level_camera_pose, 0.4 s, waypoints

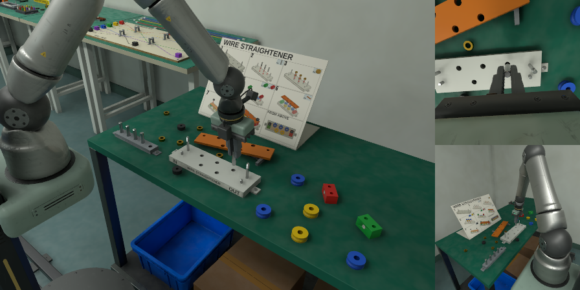R 54 543 813, 10 99 14, 79 0 -62, 11. Base. Camera 627, 1 54 84, 100 -1 0
R513636453510599514579500438011 B500500500

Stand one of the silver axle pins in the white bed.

R513638453510599514579500438000
